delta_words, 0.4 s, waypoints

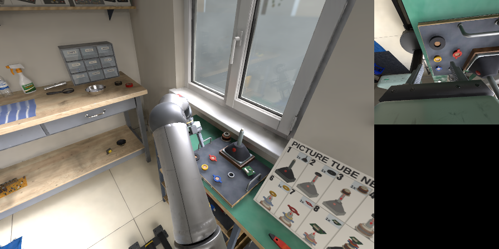R 43 575 620, 32 85 -42, 80 0 60, 68. Camera 681, 0 57 82, 100 0 0

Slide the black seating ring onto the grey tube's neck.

R left 1 down 12 away 10 tipaway 0
